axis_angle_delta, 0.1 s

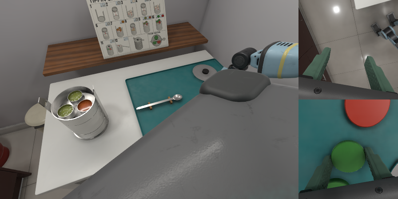R 266 -639 20, 0 0 -100, 99 17 0, 58. L 368 339 318, -1 0 -100, -74 -67 0, 62. Base. Head -39 54. Camera 159 -46 568, 46 -37 -81, -63 -78 0

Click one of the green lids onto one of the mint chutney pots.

right position: 0.0 0.0 0.7; gripper: 4.6
base: 0.0 0.0 0.0
